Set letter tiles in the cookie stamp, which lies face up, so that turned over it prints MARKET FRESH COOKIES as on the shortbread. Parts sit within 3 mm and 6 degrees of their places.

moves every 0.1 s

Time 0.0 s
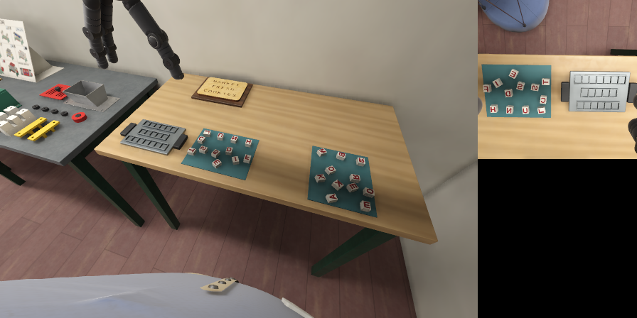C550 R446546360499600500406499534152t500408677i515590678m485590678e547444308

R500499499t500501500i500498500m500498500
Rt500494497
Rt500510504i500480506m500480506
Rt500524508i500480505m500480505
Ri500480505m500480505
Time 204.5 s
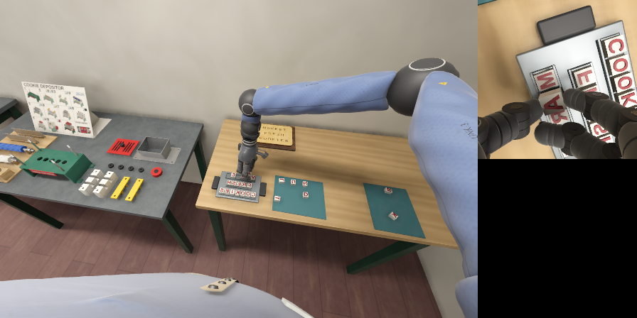C550 R510685386497599488447488416005t500474677i515515678m485489660e600557350

R497503502
hold
hold
hold
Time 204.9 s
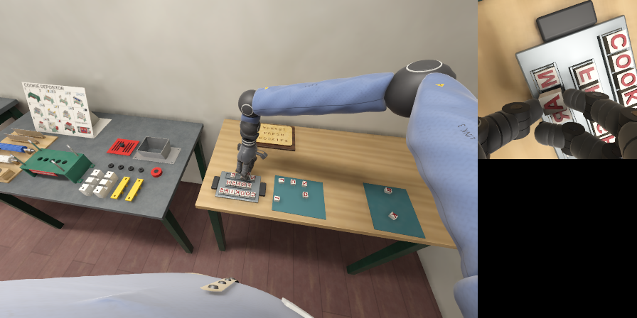C550 R509686387496599488446488417005t500474677i515515678m485489660e599558350

R497502498502499499500
R497506497503499498500
R497507497
R499506499
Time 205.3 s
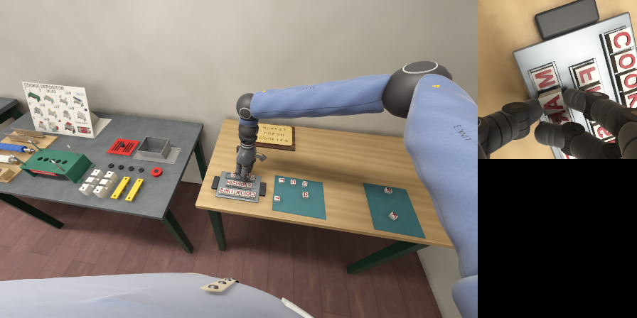C550 R508688386498600490447491416005t500474677i515515678m485489660e598559350

R499504500
R499503499
R499502499
R499502499
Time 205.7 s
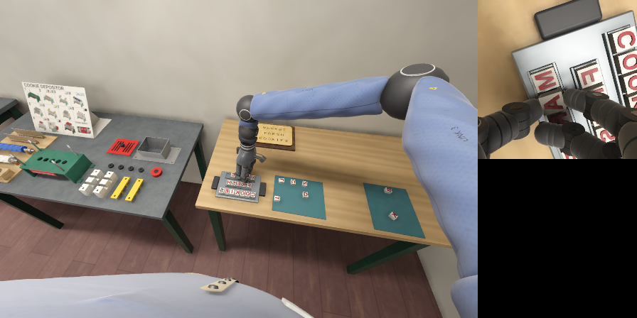C550 R508690386498600490447491416005t500474677i515515678m485489660e598560350

hold
hold
hold
Rt500498499i500502500
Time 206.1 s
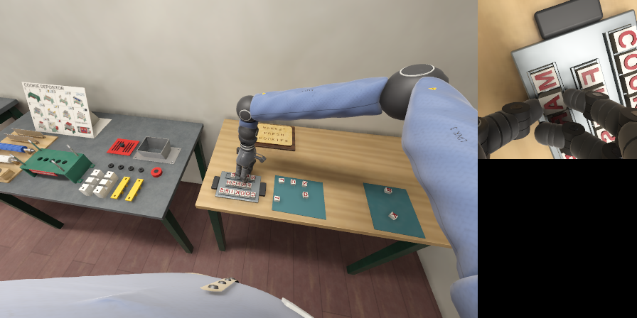C550 R508690386498600490447491416005t500474677i515515678m485489660e598560350

hold
Rt500498499
Rt500496500i500502500
Rt500496501i500502500
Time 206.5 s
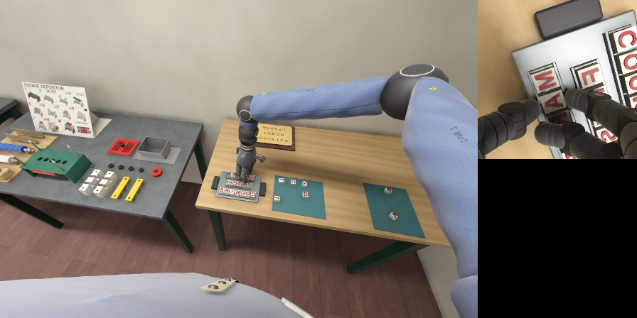C550 R508690386498600490447491416011t500470676i515517678m485489660e598560350

Rt500498501i500502500
hold
Rt500501500
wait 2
R499491499
